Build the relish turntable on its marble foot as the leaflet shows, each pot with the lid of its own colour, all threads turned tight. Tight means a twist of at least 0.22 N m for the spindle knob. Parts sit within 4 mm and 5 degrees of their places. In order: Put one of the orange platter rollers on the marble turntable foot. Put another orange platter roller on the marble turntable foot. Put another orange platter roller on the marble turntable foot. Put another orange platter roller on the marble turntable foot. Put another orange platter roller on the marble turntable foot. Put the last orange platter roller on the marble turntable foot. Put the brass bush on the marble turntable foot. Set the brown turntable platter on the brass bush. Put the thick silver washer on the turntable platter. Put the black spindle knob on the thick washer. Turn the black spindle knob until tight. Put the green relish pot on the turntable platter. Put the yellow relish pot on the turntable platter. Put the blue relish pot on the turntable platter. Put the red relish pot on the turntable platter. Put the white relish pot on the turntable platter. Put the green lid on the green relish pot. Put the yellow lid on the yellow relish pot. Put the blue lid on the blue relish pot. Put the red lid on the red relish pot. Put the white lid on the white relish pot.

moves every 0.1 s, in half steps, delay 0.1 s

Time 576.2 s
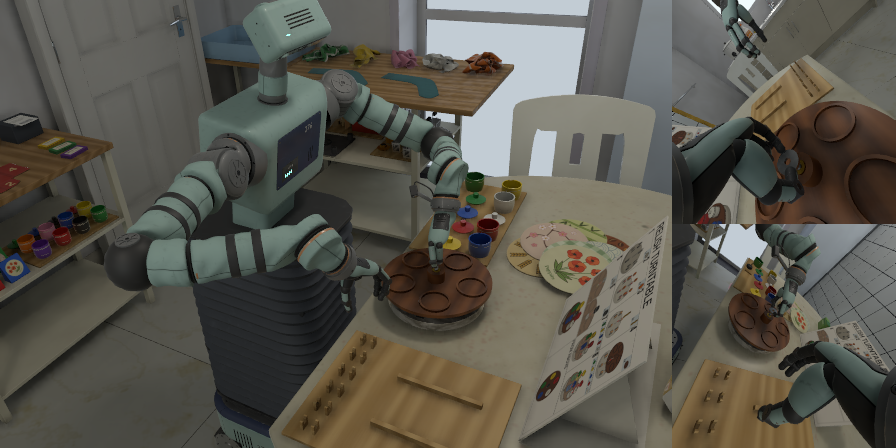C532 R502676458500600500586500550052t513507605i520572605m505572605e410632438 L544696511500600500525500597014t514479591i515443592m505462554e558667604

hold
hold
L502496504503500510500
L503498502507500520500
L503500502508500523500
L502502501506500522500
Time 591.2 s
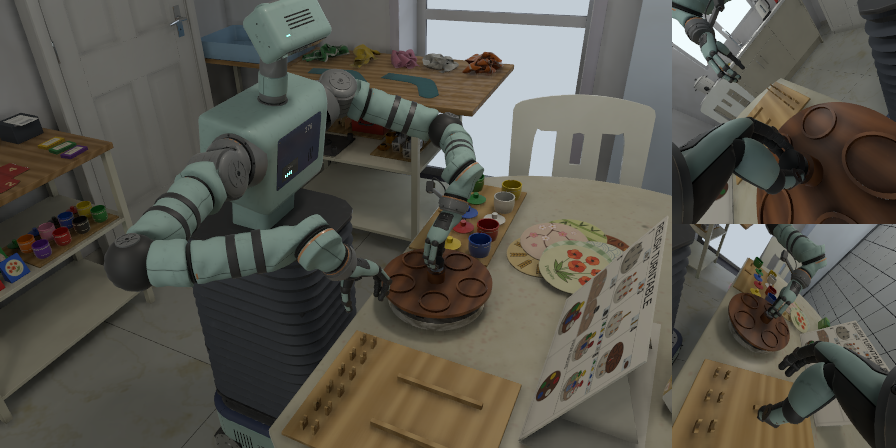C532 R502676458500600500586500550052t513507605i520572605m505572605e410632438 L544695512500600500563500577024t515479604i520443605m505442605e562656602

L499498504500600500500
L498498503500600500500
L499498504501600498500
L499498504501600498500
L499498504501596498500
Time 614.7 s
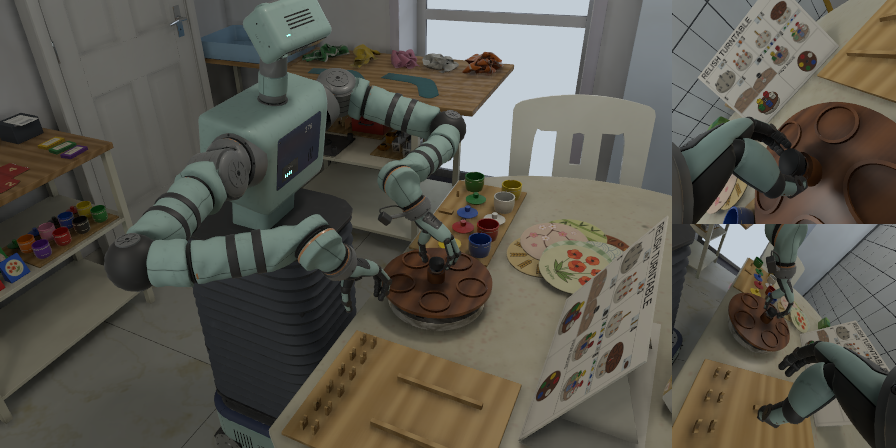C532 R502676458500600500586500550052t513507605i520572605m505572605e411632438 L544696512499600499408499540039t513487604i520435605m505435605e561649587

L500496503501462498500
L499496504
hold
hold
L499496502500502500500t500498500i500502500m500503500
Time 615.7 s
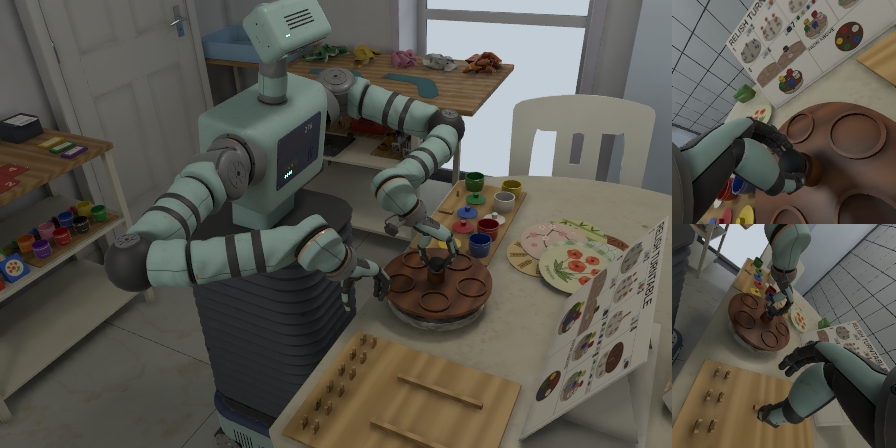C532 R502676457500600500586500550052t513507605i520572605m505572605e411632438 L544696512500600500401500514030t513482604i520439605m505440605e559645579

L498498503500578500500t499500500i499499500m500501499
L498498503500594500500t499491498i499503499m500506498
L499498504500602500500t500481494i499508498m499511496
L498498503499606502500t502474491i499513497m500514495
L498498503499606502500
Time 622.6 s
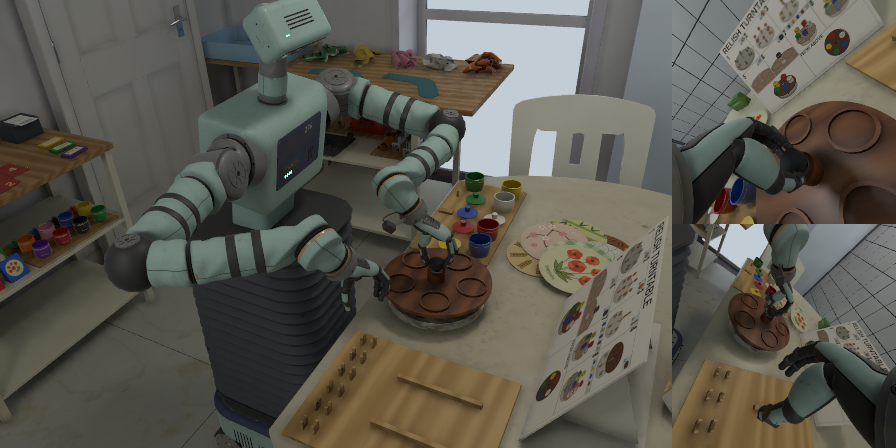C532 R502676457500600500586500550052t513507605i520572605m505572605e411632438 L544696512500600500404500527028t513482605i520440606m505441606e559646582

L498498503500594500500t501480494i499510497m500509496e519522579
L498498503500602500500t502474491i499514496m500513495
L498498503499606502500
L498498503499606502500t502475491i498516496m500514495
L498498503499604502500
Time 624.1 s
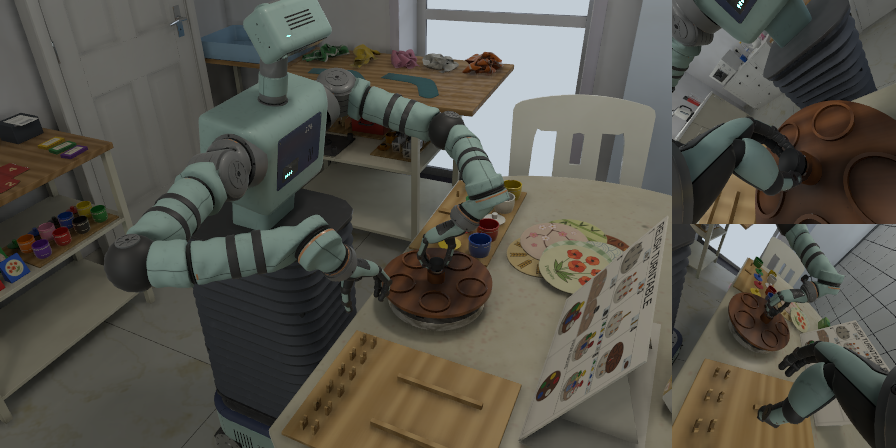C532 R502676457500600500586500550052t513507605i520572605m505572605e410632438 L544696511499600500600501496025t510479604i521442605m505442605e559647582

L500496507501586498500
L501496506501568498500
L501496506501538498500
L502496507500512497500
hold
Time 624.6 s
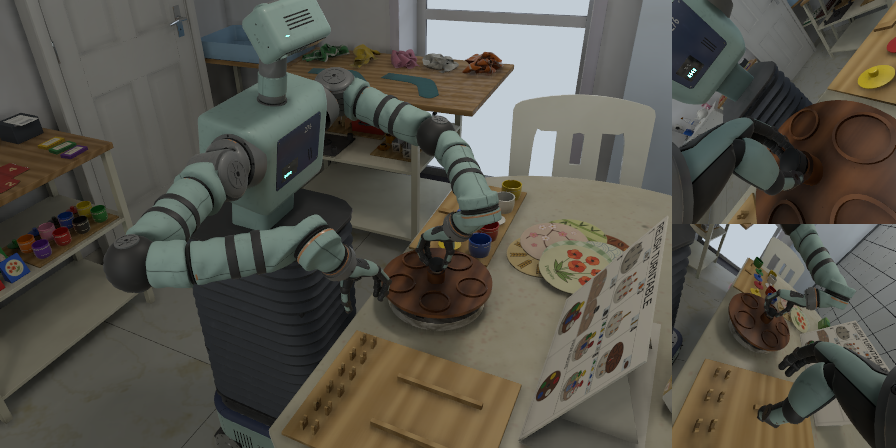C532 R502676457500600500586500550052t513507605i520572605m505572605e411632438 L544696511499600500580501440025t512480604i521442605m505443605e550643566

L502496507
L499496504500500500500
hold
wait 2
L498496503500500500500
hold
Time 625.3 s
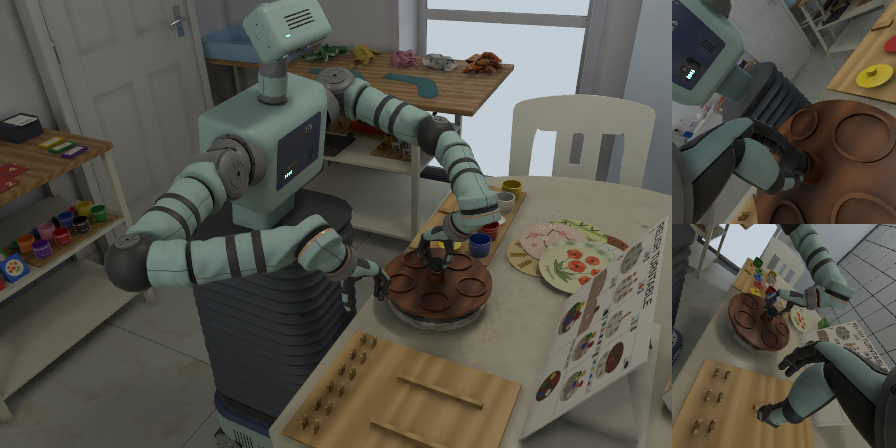C532 R502676457500600500586500550052t513507605i520572605m505572605e411632438 L544696511499600499579501439025t513480604i521442605m506443605e550644566

hold
hold
L499496504t505475491i497513496m499511495
L501496506501496498500t503487497i499506498m499506498
L502496507502494497500t500501500i501500500m501500500
L502496507501494498500i501499500m501499500
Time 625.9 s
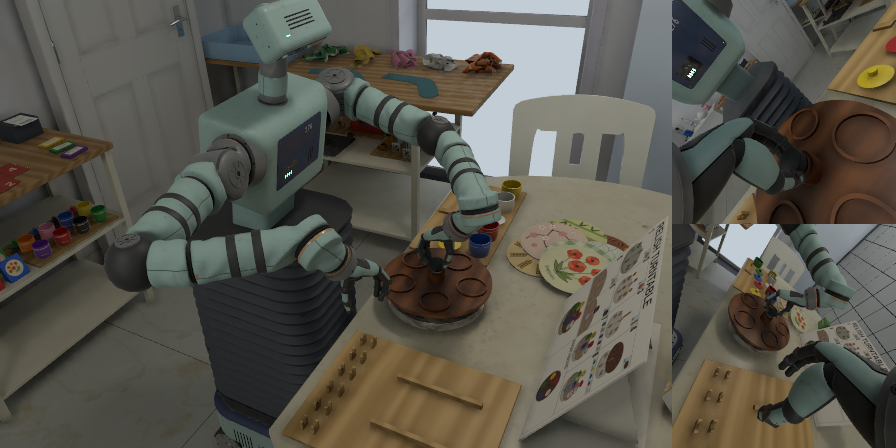C532 R502676457500600500586500550052t513507605i520572605m505572605e411632438 L544696511499600500580501440026t513480604i520441605m505443605e550643566

L502496507500490497500t501501500i500499500m501498500
L502498507500470497500t501501500i500498500m500498500
L501498506500446500500t501503500i500497500m500497500
L499496504499422502500t500506500i500494500m500494500
L499496504500404500500i499496500
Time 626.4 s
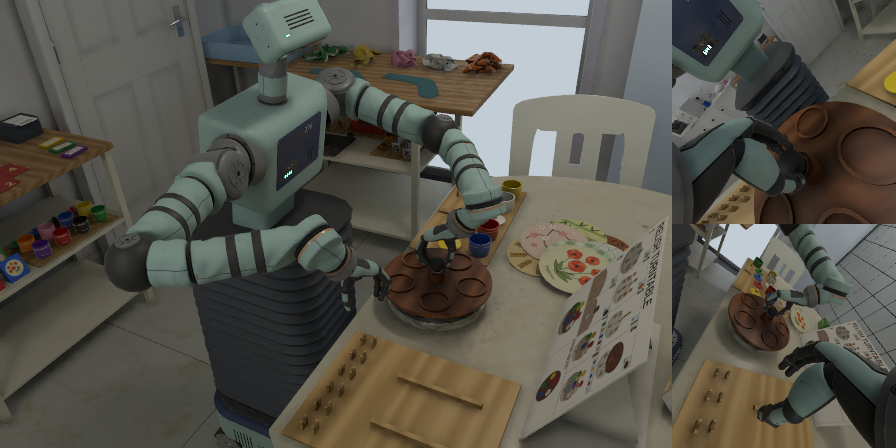C532 R502676458500600500586500550052t513507605i520572605m505572605e411632438 L544696512500600501595500467033t513484605i521438605m506439606e554645571

L500498503500396500500t500502500m500497500
L499498502497394500500
L499496502497394500500t500499500
L500496503499394502500e521496580
L500496503499396502500
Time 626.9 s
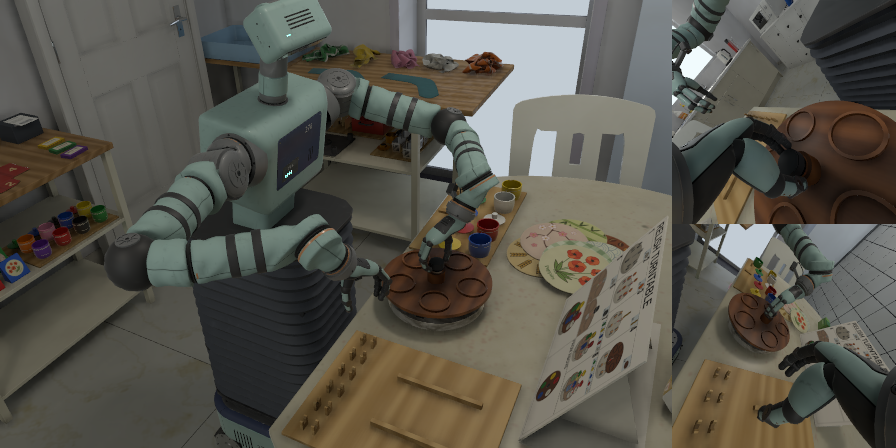C532 R502676458500600500586500550052t513507605i520572605m505572605e410632438 L544696512501600501579499561040t513487605i520435605m506434606e563650594

L499498502497396500500
L499498502497396500500
L498496503497398500500e502498511
L498496503498396499500
L499496502498394499500
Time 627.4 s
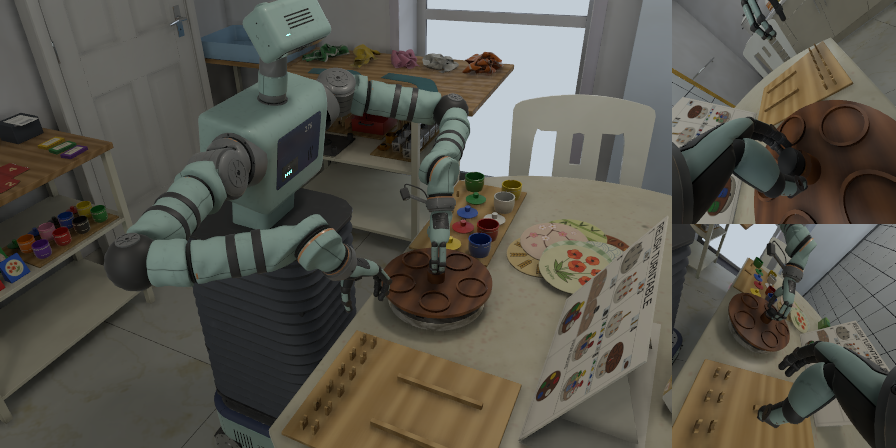C532 R502676458500600500586500550052t513507605i520572605m505572605e411632438 L544696512500600501503499600040t513487605i520435605m506434606e566645605

L500494500498396499500
L500494500498396499500
L500496500501394498500
L499498502501398498500e476482411
L499496502500414497500
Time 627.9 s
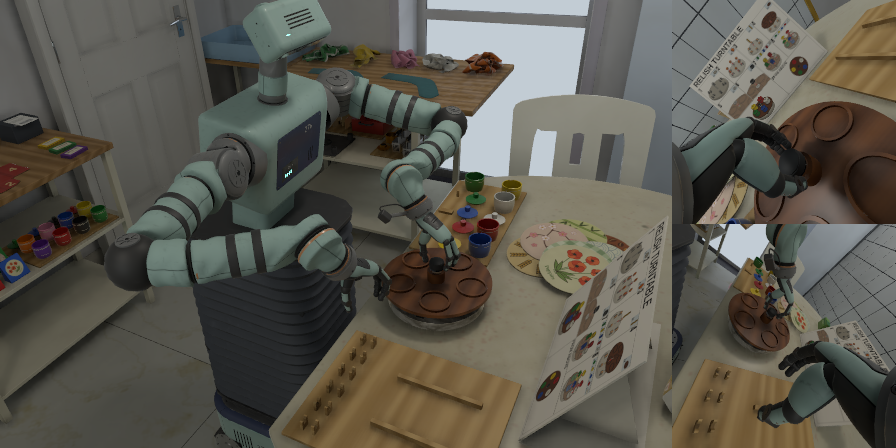C532 R502676458500600500586500550052t513507605i520572605m505572605e411632438 L544696512498600499412499548040t513487605i520435605m506434606e562648591

L500494503502434497500
L499496504501462498500
L500496503
hold
hold
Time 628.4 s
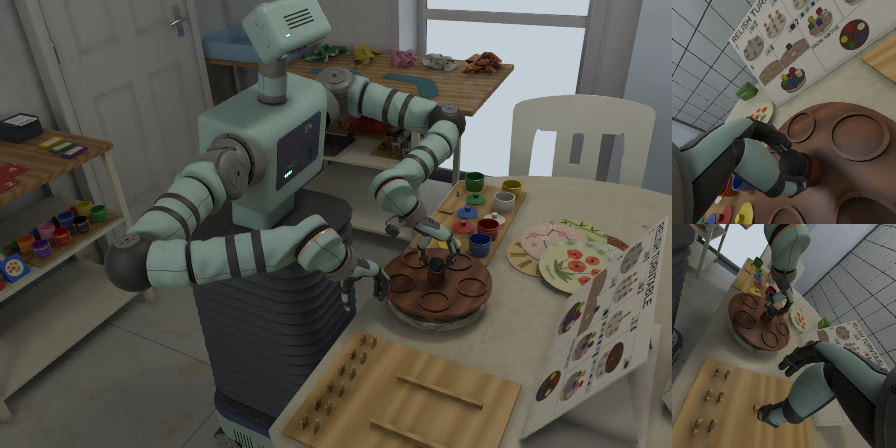C532 R502676458500600500586500550052t513507605i520572605m505572605e411632438 L544696512500600499400500509040t513487605i520435605m506434606e559641578

L498496503502502501500t500497500i500503500m500504500
L498498503502504501500t500495500i500505500m500506500
L499498502500506500500t500495500i500505500m500506500
L499496502500510500500t500495500i500505500m500506500
L499496504500528500500t500496500i500505500m500506500
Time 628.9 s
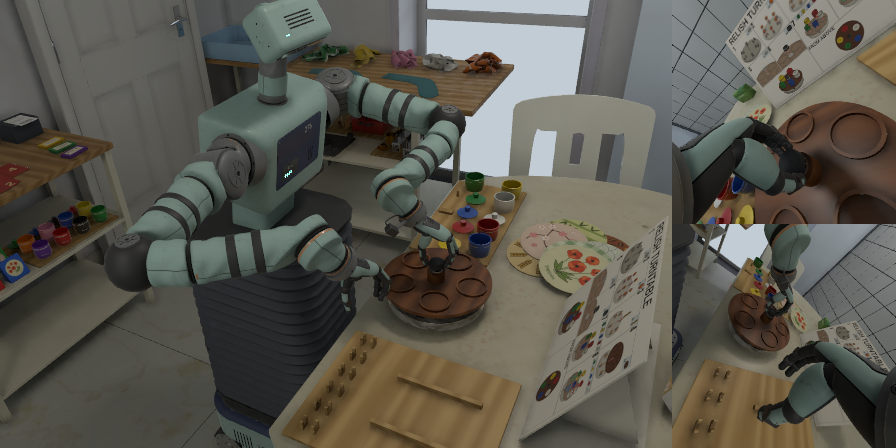C532 R502676457500600500586500550052t513507605i520572605m505572605e411632438 L544696512500600500401500513030t513483605i520440605m506440606e559642578

L499498504500552500500t500501500i500506500m500501500
L498498503500578500500t499495499i499503499m499504498
L496498505500596500500t500484496i499507498m499508497
L496498505499604502500t501474492i498511496m499513495
L496498505499606502500t501473491i498514496m500514494
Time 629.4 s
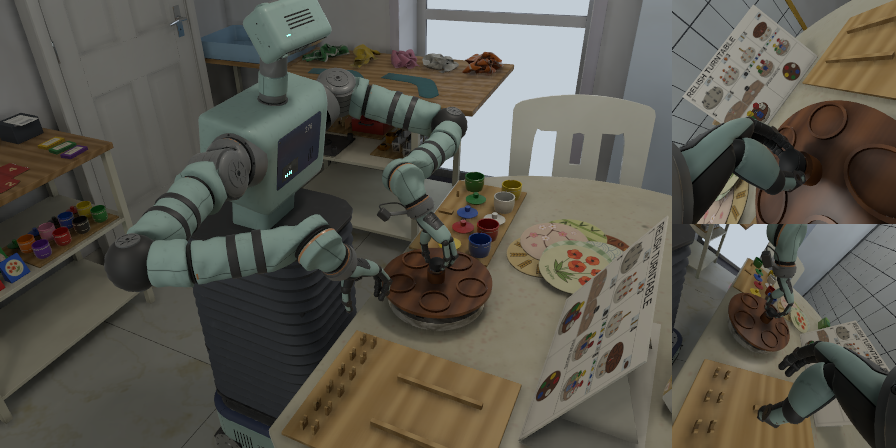C532 R502676458500600500586500550052t513507605i520572605m505572605e411632438 L544696512500600501430499571026t514480604i520442605m505442606e563649592

L499498504499604502500t500475491
L499498504499604502500m500515494
L498498506499604502500
L499498504499604502500
L499498504499604502500
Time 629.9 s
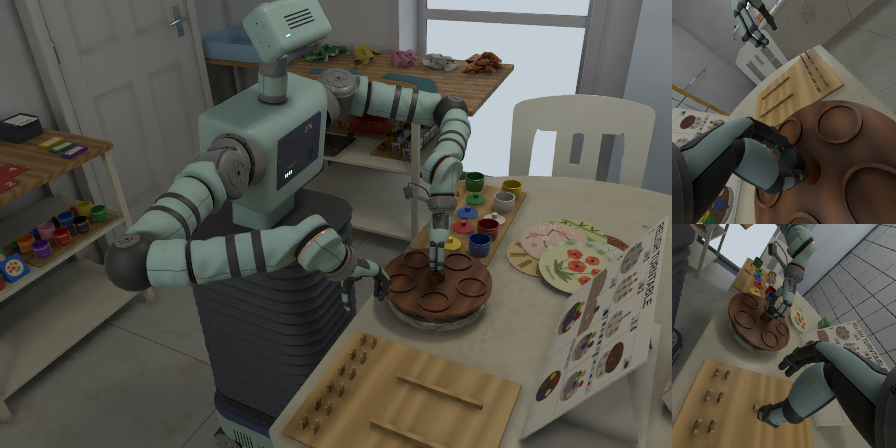C532 R502676457500600500586500550052t513507605i520572605m505572605e410632438 L544696512500600501522499598024t513478604i520442605m505441605e566646606

L499498504499604502500
L499498504502604501500
L499498504502604501500
L499496504500606500500
L499496504500604500500
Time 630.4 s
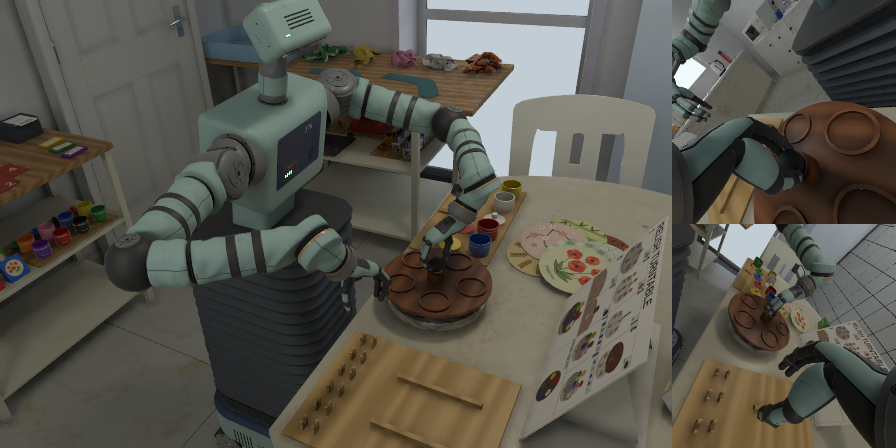C532 R502676457500600500586500550052t513507605i520572605m505572605e411632438 L544696512500600500594500535024t512479604i520443605m505441605e563648592

L499498504500604500500
L499496504501600498500
L499496504501586498500
L499496504500566497500
L499496504500536497500
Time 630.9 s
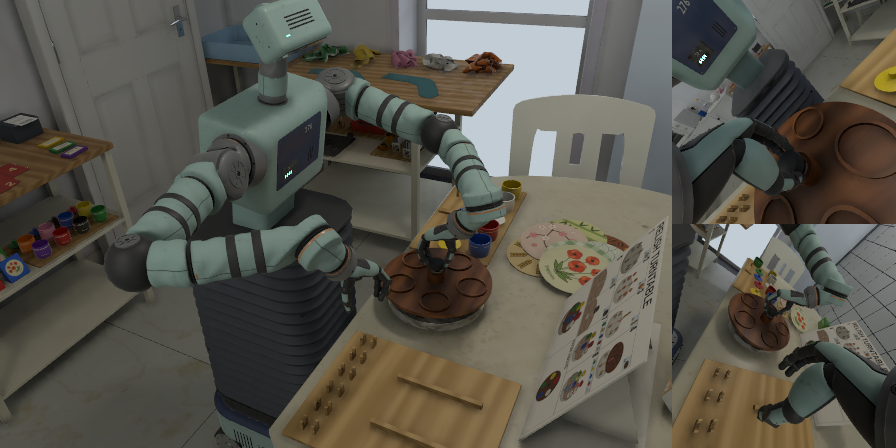C532 R502676457500600500586500550052t513507605i520572605m505572605e411632438 L544696512499600500585501448025t512480604i520443605m505442605e553644569

L499496504501512498500
hold
hold
L499496504498498499500t502480494i499509497m500511496
L499496504498494499500t501493499i500503499m500504499
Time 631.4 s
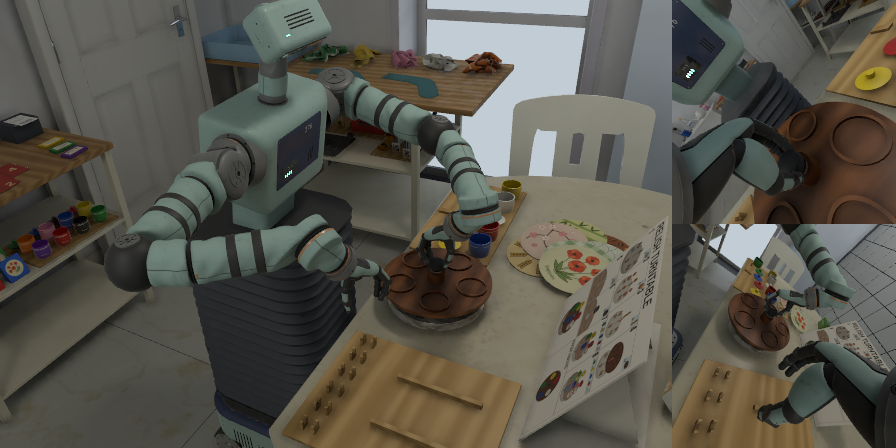C532 R502676458500600500586500550052t513507605i520572605m505572605e411632438 L544696512500600500580500439025t512480604i520443605m505442605e550643566

L499496504500494500500t500501500i500499500m500499500
L499496504500492500500t500501500i500499500m500499500
L499498504501472498500t500501500i499498500m500498500
L498498503500448500500t501502500i500498500m500498500
L498498503500426500500t501505500i500494500m500495500
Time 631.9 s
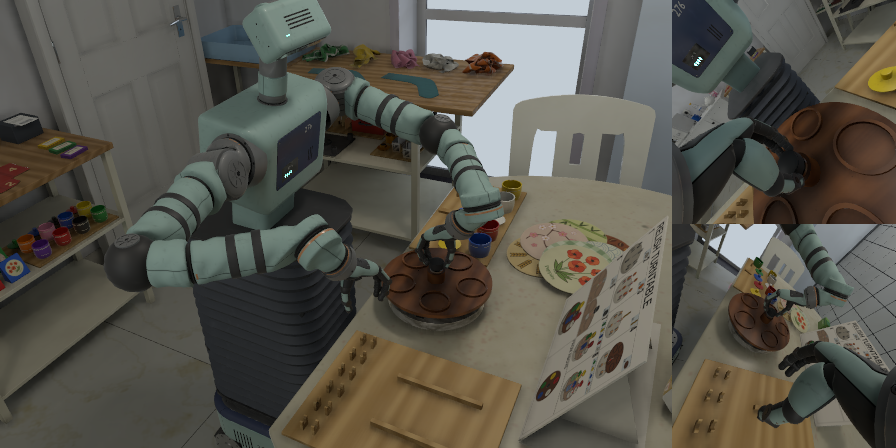C532 R502676457500600500586500550052t513507605i520572605m505572605e411632438 L544696512501600501589500454030t511483604i520441605m505440606e552644568

L499498504500412500500i500493500m500495500
L500496503499404502500i500495500e536514579
L499496502497402500500t500501500i500498500m500499499
L499498502498402499500
L499498502499402502500
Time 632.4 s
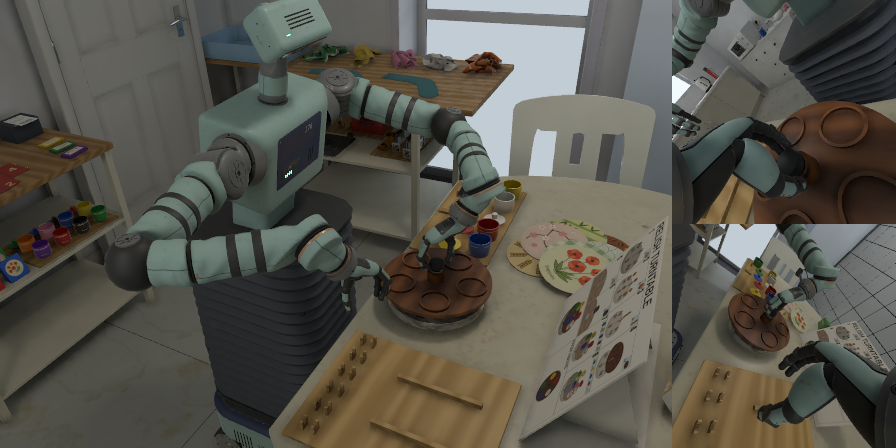C532 R502676458500600500586500550052t513507605i520572605m505572605e411632438 L544696512501600501592499538040t512487604i520435605m505435605e562648588

L499498502499402502500
L500496503498404499500
L498496503498404499500
L498496503497404500500
L498498503497404500500
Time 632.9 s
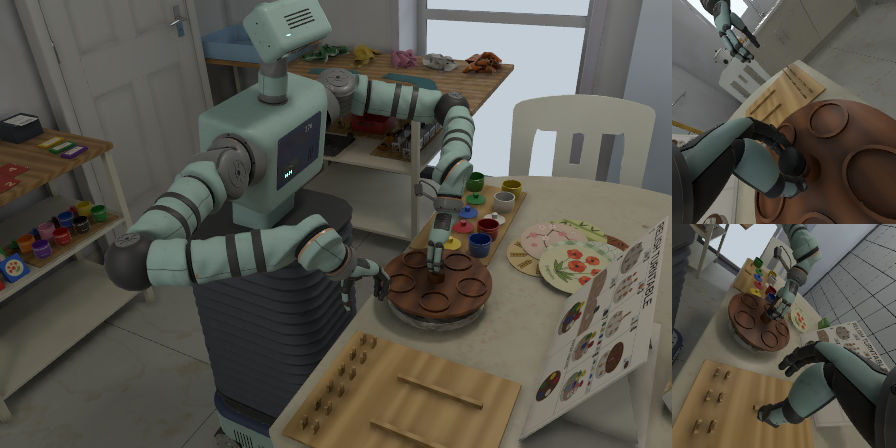C532 R502676458500600500586500550052t513507605i520572605m505572605e410632438 L544696512500600501525499597040t512487604i520435605m505435605e566644604

L499496502497402500500
L502496501498402499500
L502496501500404500500
L500496500498418499500
L499496502500436497500
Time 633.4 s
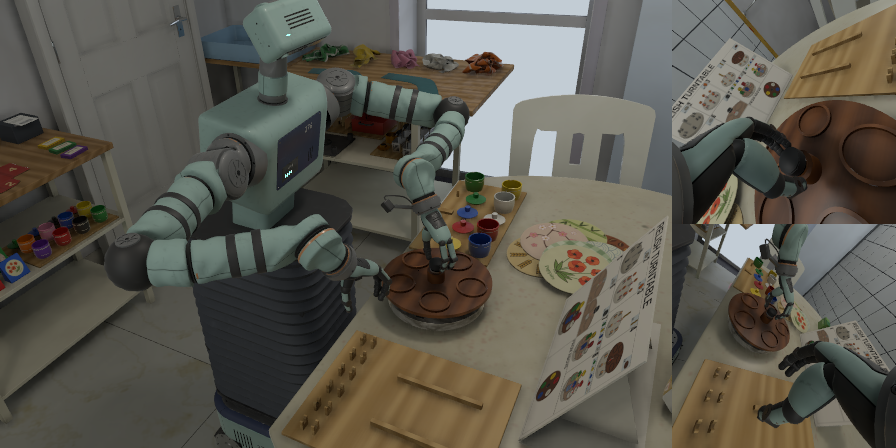C532 R502676458500600500586500550052t513507605i520572605m505572605e411632438 L544696512499600500439499580040t512487604i520435605m505435605e565645599

L500498503501464498500
L500498503
hold
hold
L499498502500502500500t501497500i500503500m500502500
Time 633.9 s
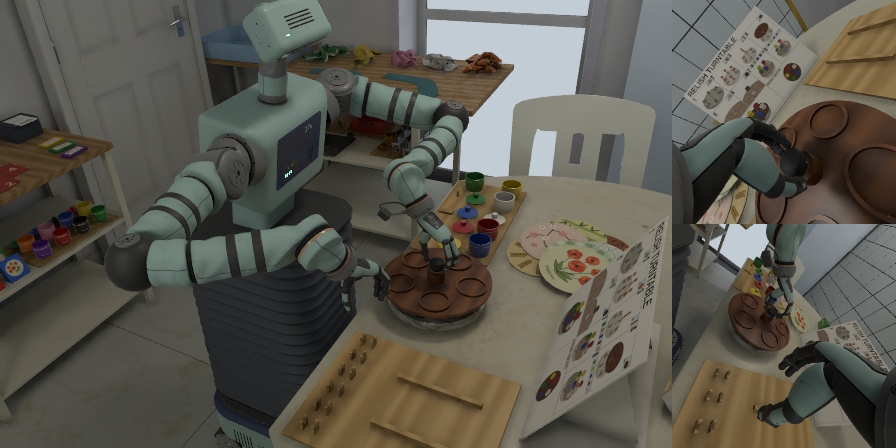C532 R502676458500600500586500550052t513507605i520572605m505572605e411632438 L544696512500600499423500564040t512487604i520435605m505435605e564645593

L499498502500504500500t501494500i500505500m500504500
L499496504500504500500i500505500m500504500
L499496504500508500500t500495500i500505500m500504500
L499498502500528500500t500496500i500505500m500504500
L499498502500552500500t500501500i500499500m500504500
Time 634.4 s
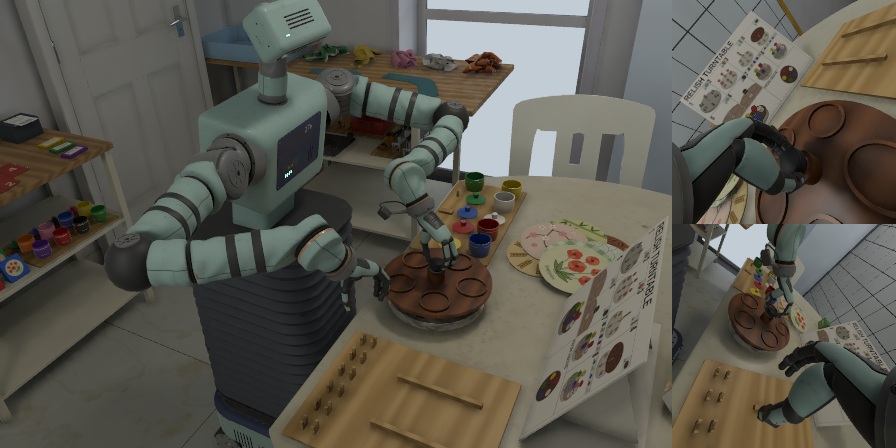C532 R502676458500600500586500550052t513507605i520572605m505572605e411632438 L544696512500600500428500570030t513482605i520440605m505440605e564645594

L499498504500574500500i500499500m500504500
L499498504500590500500t500490498i499506499m500503499
L498498503500596500500t501481495i499512497m500507497
L496496502499598502500t502474491i498516496m500511495
L496496502500598503500m500512496e501492498
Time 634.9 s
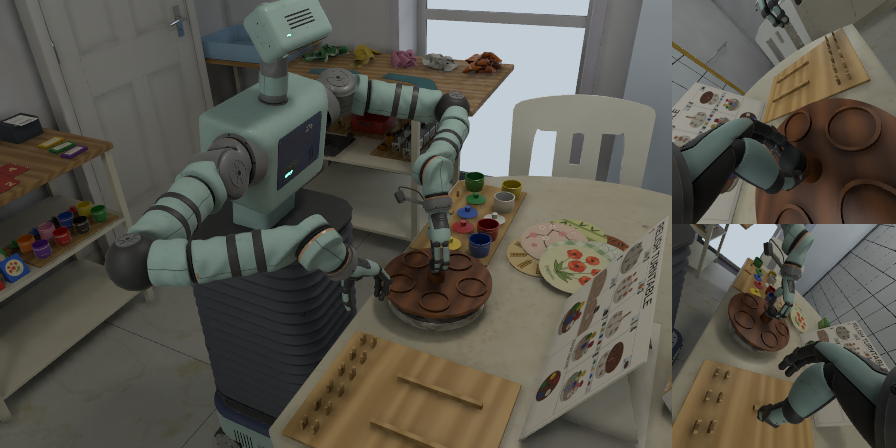C532 R502676458500600500586500550052t513507605i520572605m505572605e411632438 L545697512500600501497499600025t512478604i520440605m505442605e566644605

L498496503500598500500t504477492i498516496m500513496
L496496505500598500500
L496496505500598500500m500513495
L496496505500598500500
L495496506500600500500
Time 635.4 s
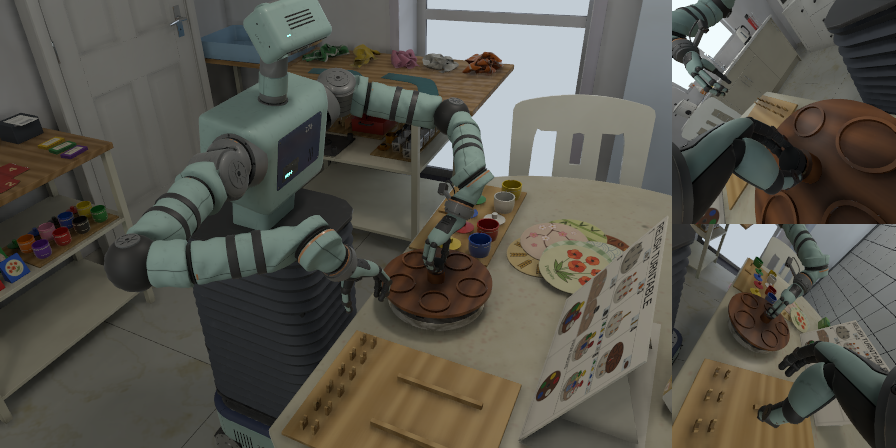C532 R502676457500600500586500550052t513507605i520572605m505572605e410632438 L545697511500600500578500563024t512478604i520440606m505442605e565645598

L495496506500600500500
L496496509501600498500
L496496509502600497500
L498496509501594498500
L500494510501568498500t498475491m501509496
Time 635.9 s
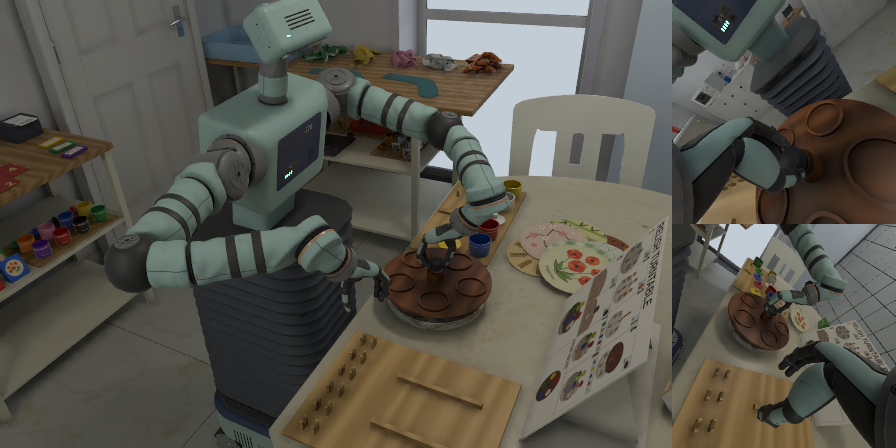C532 R502676457500600500586500550052t513507605i520572605m505572605e410632438 L544697511499600500599501484024t517479604i519440606m504444605e557645576

L503494510501540496500
L501498506500482500500t492475491i499517495
hold
Lt490475491
hold
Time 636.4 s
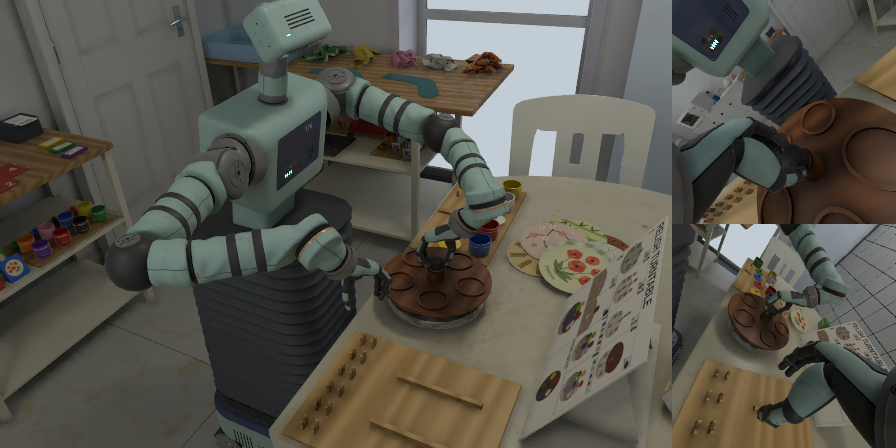C532 R502676458500600500586500550052t513507605i520572605m505572605e411632438 L544697511498600499594502467023t519478604i519440606m504445604e554645572

hold
Lt496488496i500509498m501504498
Lt500499500i500500501m500500501
Lt500501500i500499500m500499500
Lt499501500i500499500m500498500
Lt499501500i500498500m500497500
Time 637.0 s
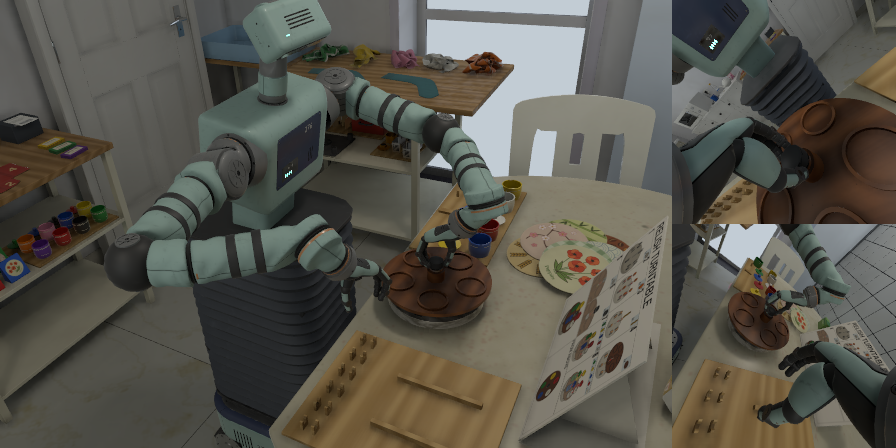C532 R502676458500600500586500550052t513507605i520572605m505572605e411632438 L544697511499600500594501467027t520480604i519438606m504444605e554644571

Lt499502500i500497500m500497500
Lt497507500i500494499m500492500
Lt495506500i500497499m501492500
Lt495504500i501500499m501495500
hold
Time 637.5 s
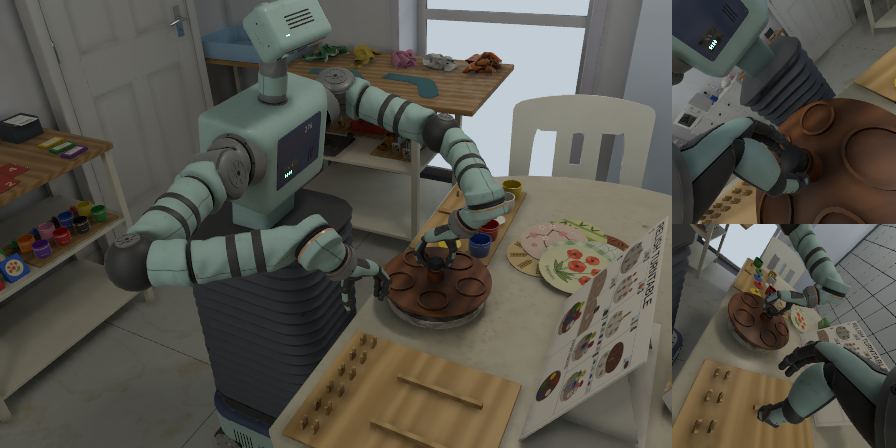C532 R502676458500600500586500550052t513507605i520572605m505572605e411632438 L544697511499600500594501466039t516486604i519433605m505435605e554644571

Lt498500500
hold
hold
L498496503500474500500
L500496503500446500500
L502498504498424499500
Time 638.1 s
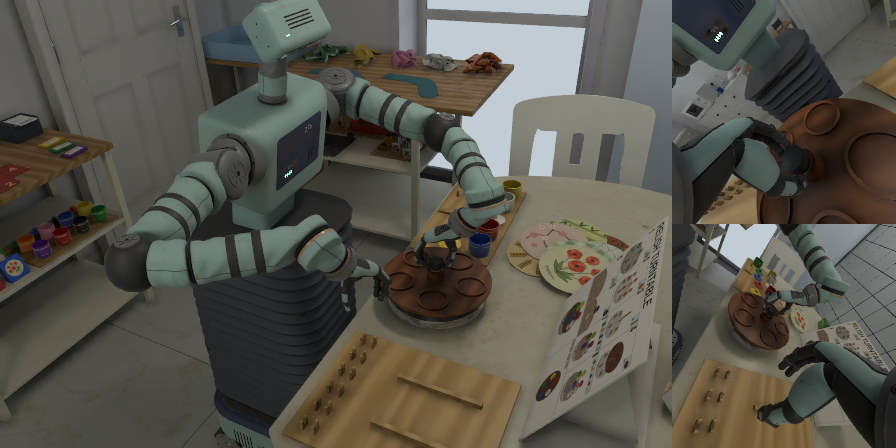C532 R502676457500600500586500550052t513507605i520572605m505572605e411632438 L544696511499600500598501480040t513487604i520434605m505435605e555645573

L499498504497408500500e534514582
L499498504497402500500
L499498504500400500500
L500498503499400502500
L500496503497404500500
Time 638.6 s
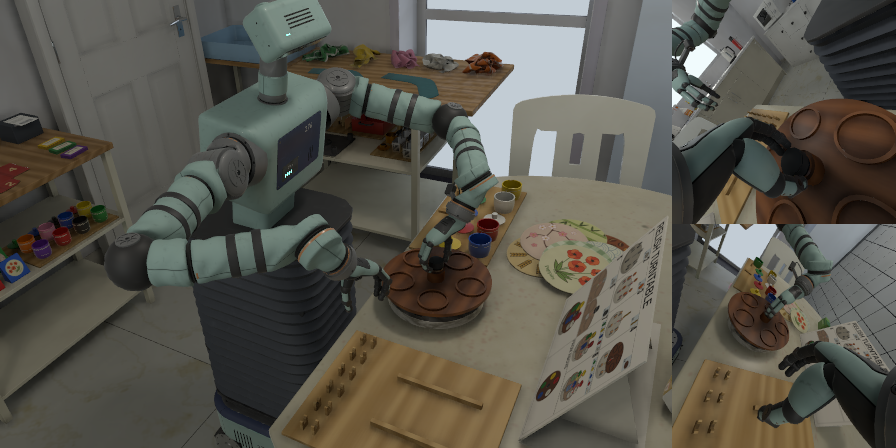C532 R502676458500600500586500550052t513507605i520572605m505572605e410632438 L544697512500600500578500563040t513487604i520434605m505435605e564647595

L498496503497418500500
L498496503497438500500
L498498503499464502500
Lt500499500
hold
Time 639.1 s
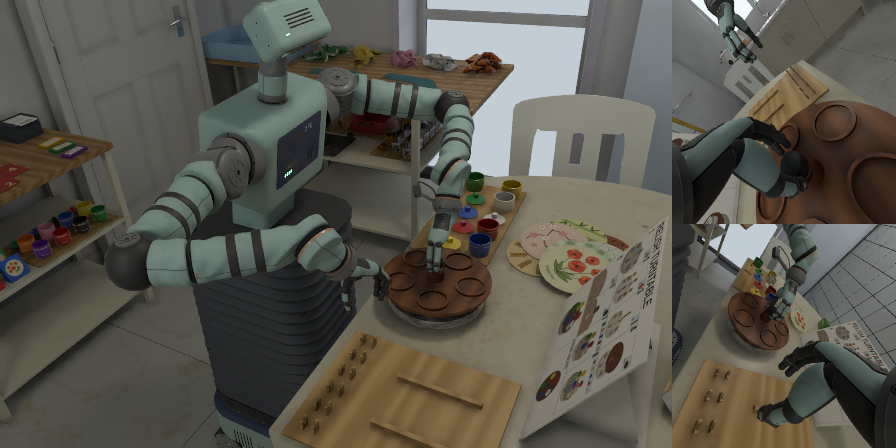C532 R502676458500600500586500550052t513507605i520572605m505572605e411632438 L544697512500600498531501595040t513487604i520434605m505435605e566643605

hold
hold
L500496503500502500500i500503500m500502500
L500496503500504500500t500499500i500505500m500504500
L499498502500506500500t499500500m500504500
L499498502500510500500t500501500i500504500m500504500
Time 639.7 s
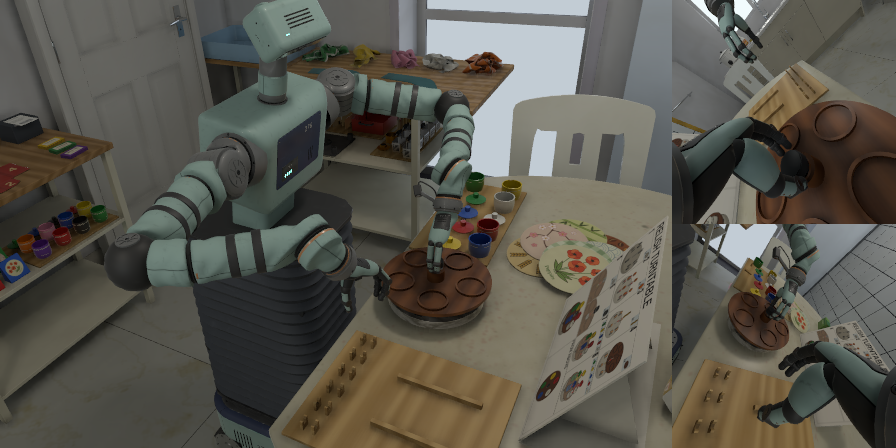C532 R502676458500600500586500550052t513507605i520572605m505572605e411632438 L544696512500600499532501595039t513487604i520436605m505436605e566643605

L499496502500526500500t499500500i500504500m500504500
L498498503500548500500t500499500i500504500m500504500
L498498503500570500500t500499500i500504500m500504500
L500496503500586500500i500504500m500504500
L499498502500594500500i500504500m500504500
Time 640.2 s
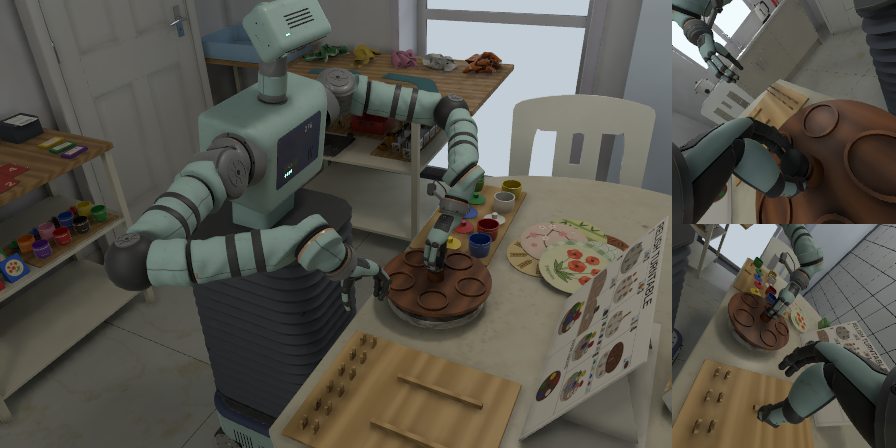C532 R502676458500600500586500550052t513507605i520572605m505572605e411632438 L544697512500600499563501577032t512487605i520443605m505443605e565645601

L498498503500596500500i499500500m500504500
L499496504500594500500t500496500i499502500m501500500
L501496506500594500500t501488498i499507498m500503498
L501496506498594499500t502479495i499512496m500507496
L501496506500592497500t502475492i499516495m499511495
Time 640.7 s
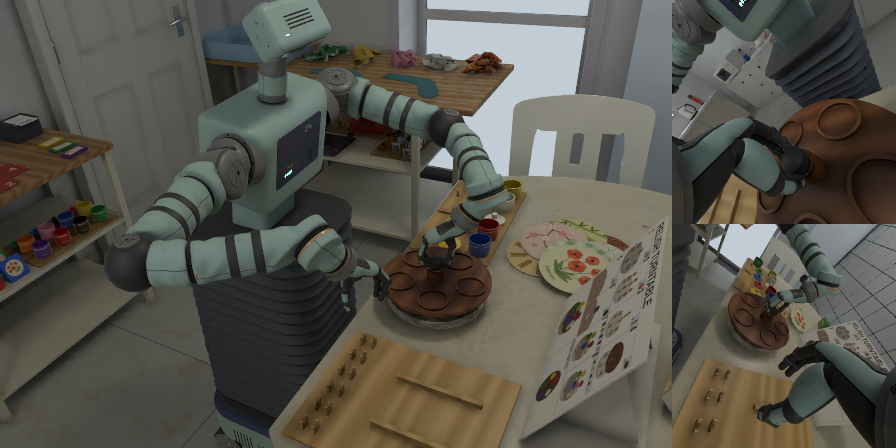C532 R502676457500600500586500550052t513507605i520572605m505572605e411632438 L544697511498600499600502498027t513483604i520442606m505446605e558646580

L502496507502578497500t500477493
L504496508501560498500t497478493
L504496511500534497500t500480494i498521494m500505499
Li498522493m500502500
L506498509t500481493m500500501
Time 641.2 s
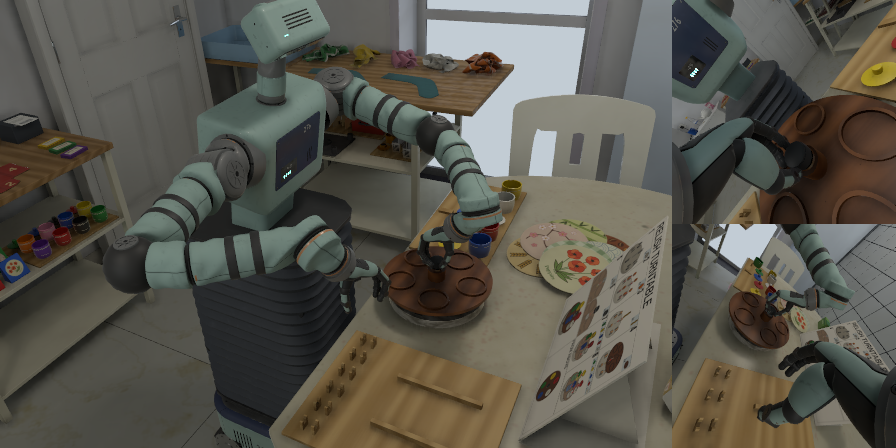C532 R502676457500600500586500550052t513507605i520572605m505572605e411632438 L543697511497600500580502440015t514476603i520441606m504455601e550643566

Li498520494
L504498508501502498500
L498498503500500500500i498521493
hold
Lt499480493i499524493m500507498
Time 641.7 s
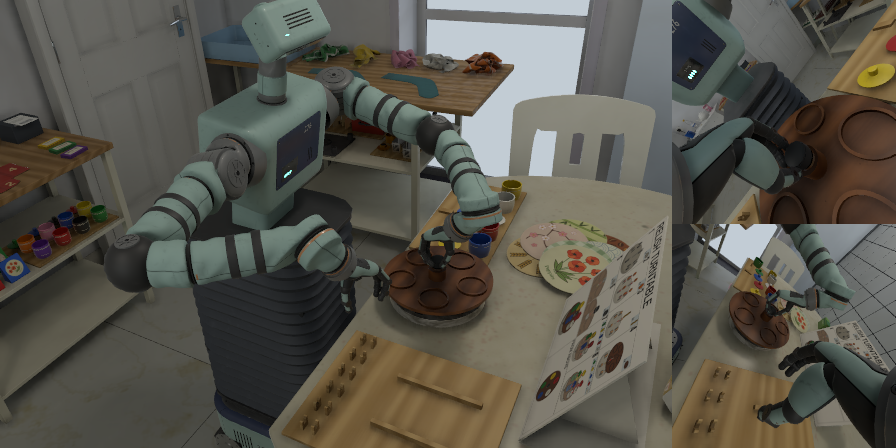C532 R502676457500600500586500550052t513507605i520572605m505572605e411632438 L544697511497600500580502440015t514475603i518441606m504455602e550643565

hold
L498496503500500500500
Lt504480492m500504498
Lm500505498
Li495520493
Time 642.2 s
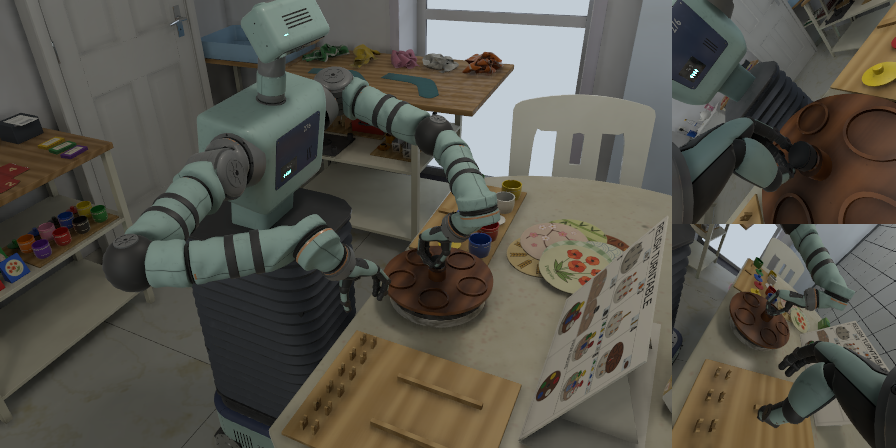C532 R501676458500600500586500550052t513507605i520572605m505572605e411632438 L542696511497600500580503440002t509468601i522446606m505460601e550643565

Lt505484493m499504498
L506498505t504494498i498512496m500496501
Lt504510502i501498499m500486503
Lt503520503i501490499m501476504
Lt504521503i500490499m500479503
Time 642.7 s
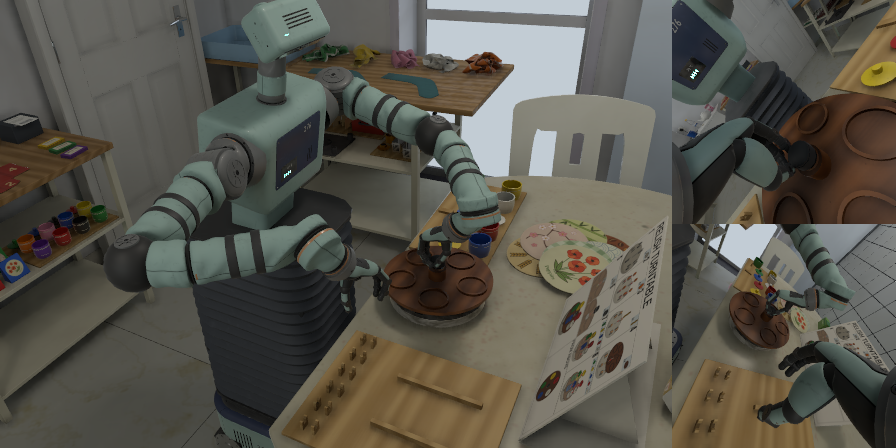C532 R502676458500600500586500550052t513507605i520572605m505572605e411632438 L543696511496600500580503440003t509467601i520445607m505458602e550643565

Lt502516501i500491499
Lt501506500i500496499
Lt499500500i500499500m500499500
Lt500498500i500501500
hold
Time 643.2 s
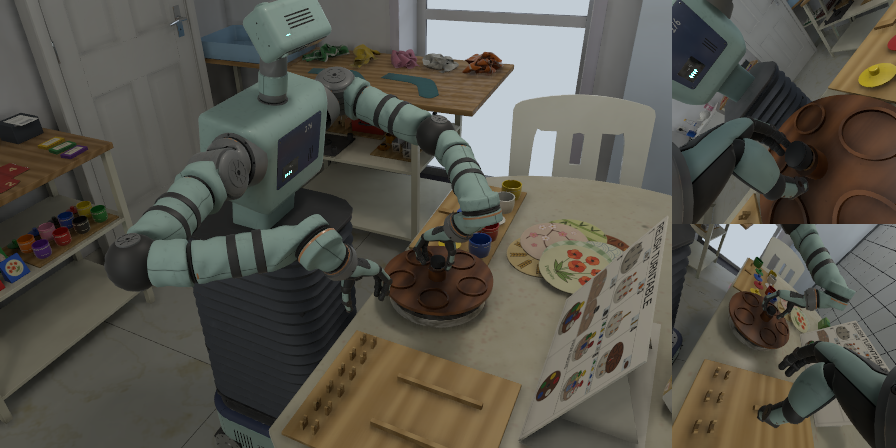C532 R502676458500600500586500550052t513507605i520572605m505572605e411632438 L544697511497600500580502440042t513489604i520434605m505434606e550643565

Lt500499500
hold
hold
L501498506500476497500
L502498507501448496500
L502496507500426500500
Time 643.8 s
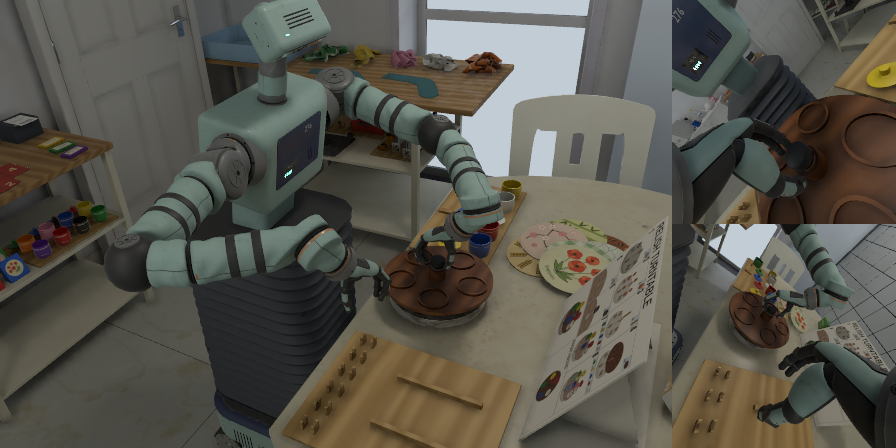C532 R502676457500600500586500550052t513507605i520572605m505572605e411632438 L544697511499600500587501451040t513487604i520435605m505434606e551643567

L501498506499410502500
L499498504500402500500
L499496502500400500500
L499496502497400500500e529508586
L498498503497402500500
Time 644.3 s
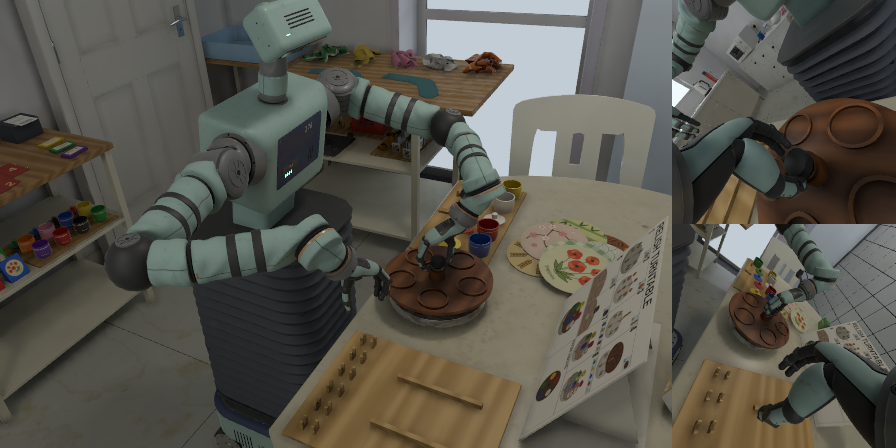C532 R502676458500600500586500550052t513507605i520572605m505572605e410632438 L544697512500600500593500536040t512487604i520435605m505434606e561648587

L498496503499418502500
L496496505498438503500t504497500
L496496502497464500500t504496500
Lt504495500
hold
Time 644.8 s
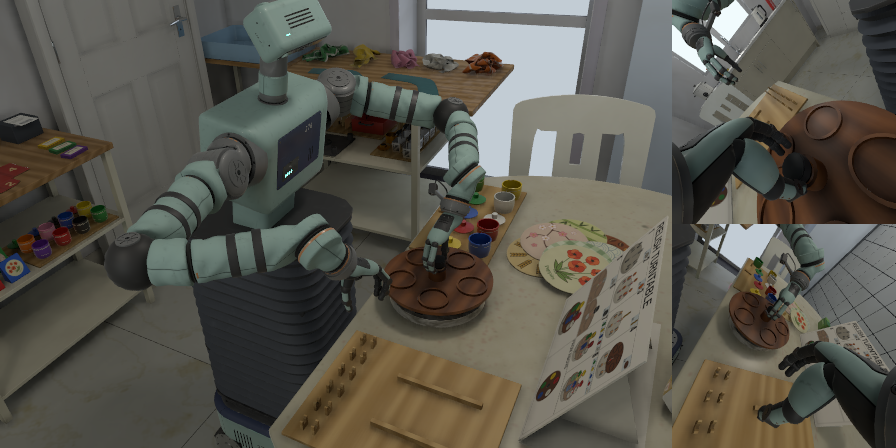C532 R502676458500600500586500550052t513507605i520572605m505572605e410632438 L545696512500600498559501581043t510490604i520435605m505434606e565647602

Lt505494500
Lt503497500i500503500m500504499
L495498504500502500500t502499500i500505500m500506499
L495498504500504500500
L496496502500506500500i500505500m500505500
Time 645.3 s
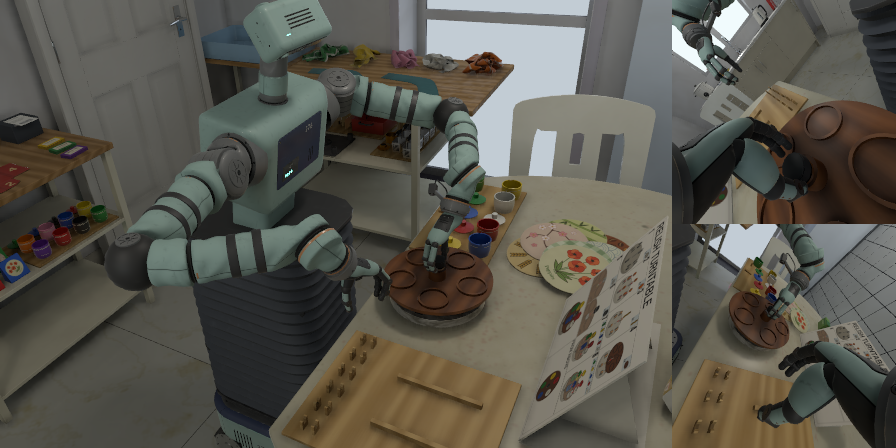C532 R502676458500600500586500550052t513507605i520572605m505572605e410632438 L544697512500600498559501581040t511490604i520437605m505438605e565647602

L497496500500510500500i500505500m500504500
L499498502500528500500t502498500m500504500
L498498503502550501500t501498500i500505500m500504500
L498498503502572501500i500504500m500504500
L499496502500588500500i500505500m500504500
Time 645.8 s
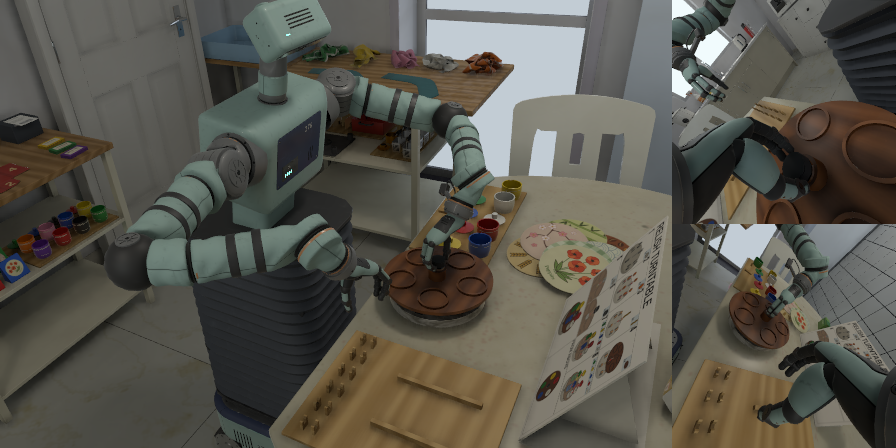C532 R502676458500600500586500550052t513507605i520572605m505572605e410632438 L544697512499600499580501560033t513491604i520445605m505445605e564648598

L499496502500596500500i500505500m500504500
L499496502500598500500i499500500m500504500
L500496503501598498500i499500499m500504500
L502496504500594497500m500504500
L502498504500580497500m500505500
